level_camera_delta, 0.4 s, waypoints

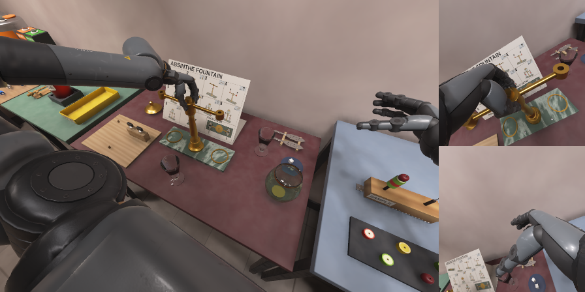R 361 270 321, -66 34 67, 70 -7 71, 96, tips 17 -13 122, 29 106 124, 6 107 125, -18 107 121. L -106 393 516, 14 98 -10, -46 -2 -89, 32, tips 16 -21 124, 26 -69 124, 6 -71 124, -14 -43 56. Camera 661, 0 78 63, 100 0 0

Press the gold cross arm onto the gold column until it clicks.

R500500499500500500500 L501497499500500500503t500502500i500497500m500499500r500501501
